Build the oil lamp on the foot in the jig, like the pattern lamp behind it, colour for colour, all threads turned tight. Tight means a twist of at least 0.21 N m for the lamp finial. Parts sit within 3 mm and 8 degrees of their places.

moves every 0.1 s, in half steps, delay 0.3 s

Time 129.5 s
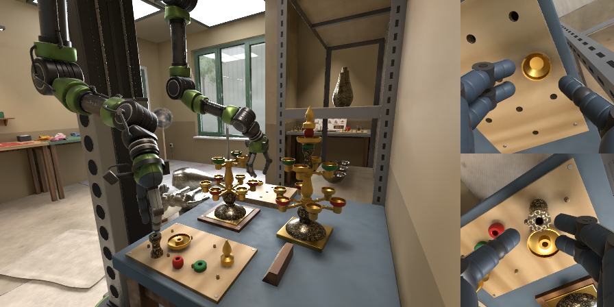C511 R457559366500600500445500583032t500475645i512524646m488524647e381472420 L531564474500600500588500548041t500529645i512471647m488471646e452474507

L504554500498500501500t500496500i500505500m500504500
L504540500t500492500i500508500m500508500
Lt500496499i500504499m500503499
L503514501t500498500i500503499m500502500
L503510501t500498500i500502500m500501500
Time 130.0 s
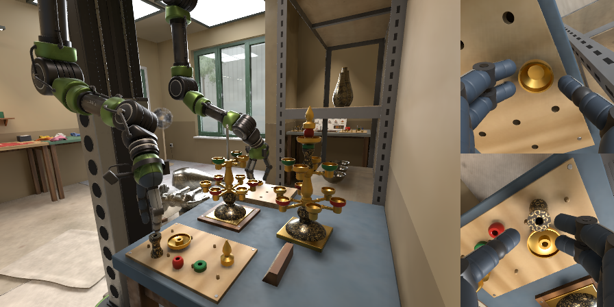C511 R457559366500600500445500583032t500475645i512524646m488524647e381472420 L531572474500600500588500548038t500528645i512473647m488473646e455475506

Lt500493498i500506499m500505499
Lt500490497i500508498m500508498
Lt500493498i500506499m500506499
Lt500492498i500507498m500507498
hold
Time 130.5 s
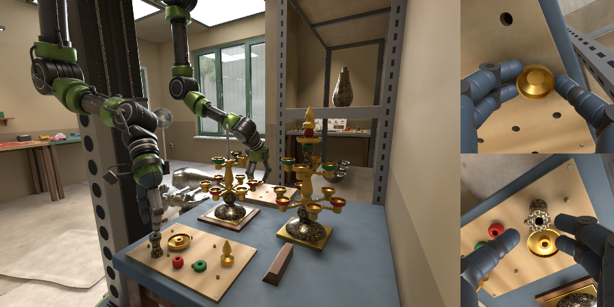C511 R457559366500600500445500583032t500475645i512524646m488524647e381472420 L531574475500600500588500548029t500523645i512478647m488476646e456475505

Li500506498
L504500500
L504474500
L500444496
L483424479
L461416458
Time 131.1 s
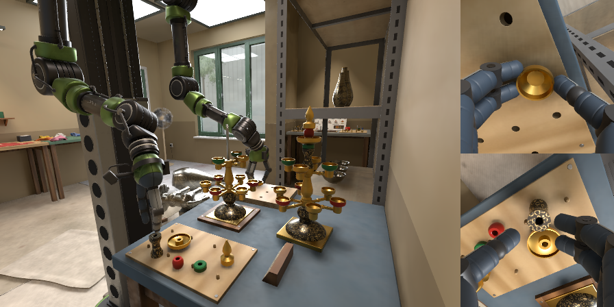C511 R457559366500600500445500583032t500475645i512524646m488524647e381472420 L531573475500600500588500548028t500523645i512478646m488477646e456475505

L445414441t500491497i500507498m500508498
L437414433499500503500t500490497i500508498m500509498
L437414431t500488496m500510497
L436414429i500509498
L436414429
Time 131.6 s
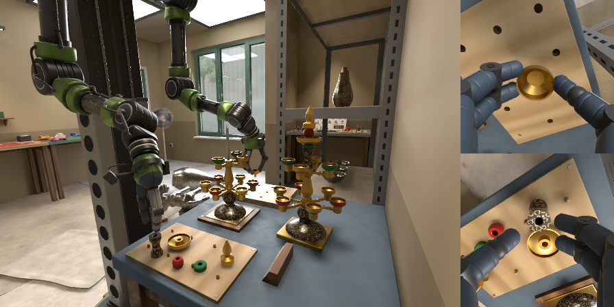C511 R457559366500600500445500583032t500475645i512524646m488524647e381472420 L525558468500600500588500548028t500523645i512478646m488477646e450474510

L435414427t500489497
L433418424500500504500
L432422420
L431432414
L433444407
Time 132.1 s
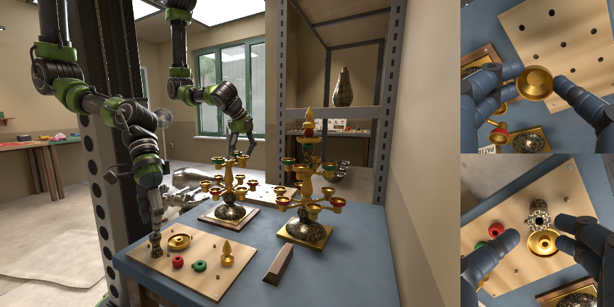C511 R457559366500600500445500583032t500475645i512524646m488524647e381472420 L511540454500600499588500548027t500522644i512479647m488477646e449474515

L432458399499498503500
L434472393
L441484401499500503500
L453494418
L471498447499500503500
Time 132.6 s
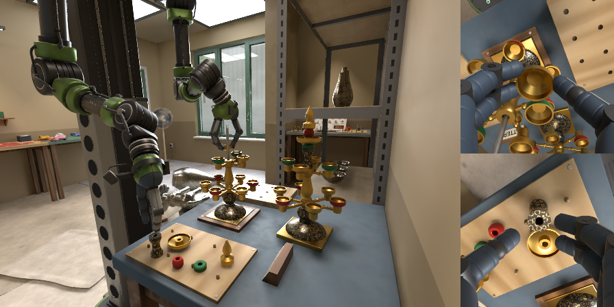C511 R457559366500600500445500583032t500475645i512524646m488524647e381472420 L497527436499600499588501548027t500522645i512479647m488477646e456475511

Lt500493498i500505498m500507498
L498502490499500503500
hold
hold
hold
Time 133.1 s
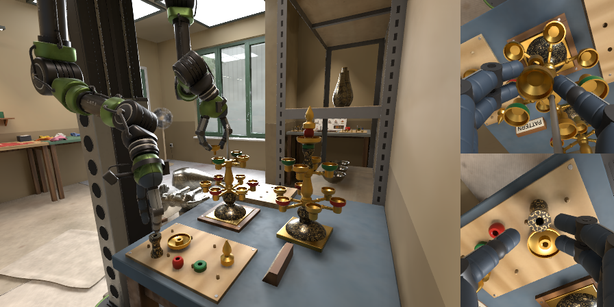C511 R457559366500600500445500583032t500475645i512524646m488524647e381472420 L489526423498600499587502548028t500522645i512478646m488477646e459475500

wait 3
L504502500
hold
hold
L503512503499500498500
L501520508497500497500
L501530508
L502532506
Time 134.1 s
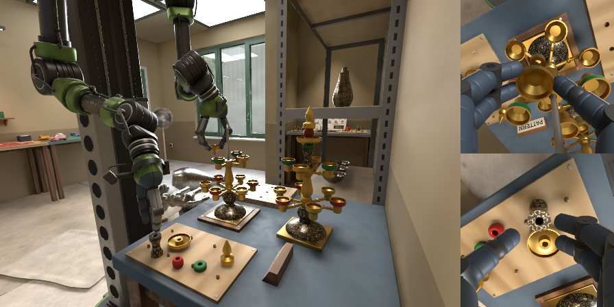C511 R457559366500600500445500583032t500475645i512524646m488524647e381472420 L489526422497600499588503548028t500522645i512478646m488477646e460475500

L503530501
L501526497
hold
hold
hold
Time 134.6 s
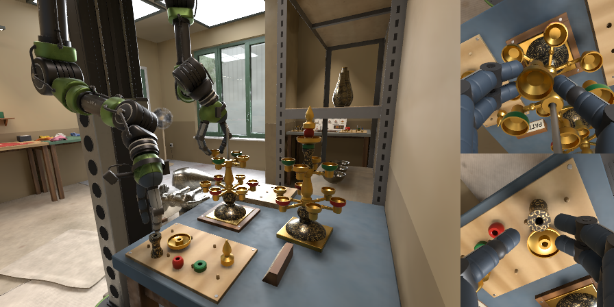C511 R457559366500600500445500583032t500475645i512524646m488524647e381472420 L489530423499600497588502548028t500522645i512478646m488477646e459475502

hold
R504522505 Lt500495499i500504499m500506498
R504542505 L504502500t500498500i500501500m500502500
R504554505500498500500 L504500500t500501500i500499500m500499500
R503552503t500504500i500496500m500496500 Lt500502500i500498500m500498500
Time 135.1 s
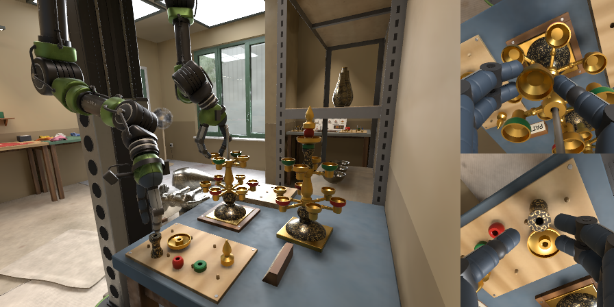C511 R457559366500600500445500583032t500475645i512524646m488524647e381472420 L489532423499600497588502548028t500523645i512478646m488477646e459475501

R503538503t500511500i500489500m500489500 L504498500t500503500i500497500m500497500
R503524503t500504499i500497499m500496499 L504494500t500503500i500496500m500496500
Rt500502500i500498500m500497500 L503472501m500497500
R504510505t500504499i500497499m500497499 L505456507t500503500i500497500
Rt500511497i500491498m500492498 L518468538497500499500i500498500
